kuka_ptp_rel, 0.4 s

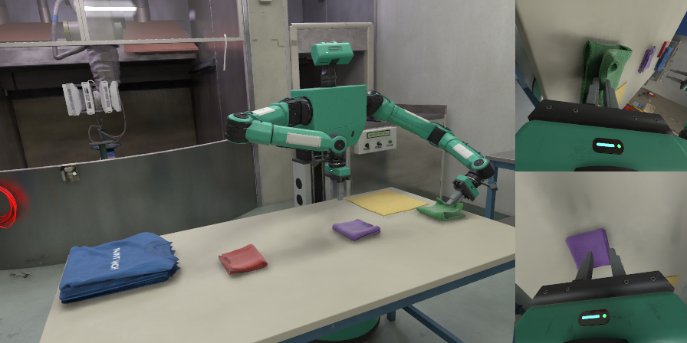R joints 86 61 -104 127 -102 78 -16, 437 -265 950, -1 0 -100, -99 11 1, 30. L joints 44 49 -62 81 115 -68 1, 569 231 842, -13 -76 -64, -11 -63 77, 10. Torso joints 701. Base. Camera 1472 -1087 1383, -88 41 -23, 44 89 -7

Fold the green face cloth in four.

L: PTP_REL {A1 0.03, A2 0.04, A3 0.02, A4 0.06, A5 0.01, A6 -0.03, A7 0.07}
L: GRIP(30.5)
